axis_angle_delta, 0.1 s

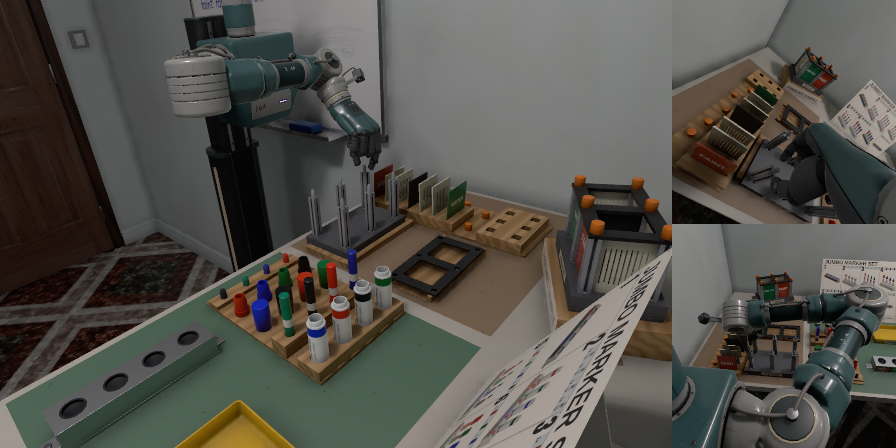R 434 5 144, -2 -1 -100, 100 -1 -2, 14, tips 15 27 125, 15 67 126, 7 44 68, -10 41 60, -21 39 55. Base. Camera 1071 -715 490, -64 62 -46, 72 69 -8

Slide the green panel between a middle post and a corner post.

position: 0.0 -0.1 1.4; rotation: -0.31 0.88 -0.36 0.1; thumb: 0.0 0.0 0.0; index: 0.0 0.0 0.0; middle: 0.0 -0.2 0.4; ring: 0.0 -0.2 0.4; little: 0.0 0.0 0.2
